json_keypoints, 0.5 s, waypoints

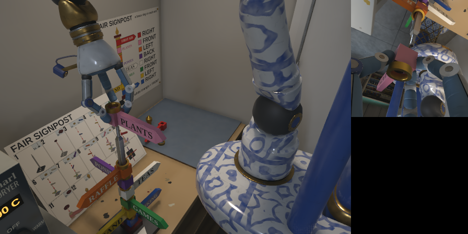R 348 238 426, -37 2 -93, -8 -100 1, 23, tips 0 -32 146, 10 9 146, -11 8 146. Base. Camera -7 576 715, 44 -72 -54, -85 -53 1
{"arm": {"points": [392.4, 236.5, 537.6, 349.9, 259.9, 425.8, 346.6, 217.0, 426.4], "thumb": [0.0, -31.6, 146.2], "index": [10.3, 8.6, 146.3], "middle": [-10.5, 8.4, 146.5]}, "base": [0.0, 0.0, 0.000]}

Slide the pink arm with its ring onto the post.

{"arm": {"points": [395.9, 232.9, 478.5, 353.2, 246.8, 366.3, 351.6, 218.4, 367.0], "thumb": [0.0, -10.9, 137.7], "index": [9.1, -5.9, 142.0], "middle": [-10.6, -4.3, 143.2]}}
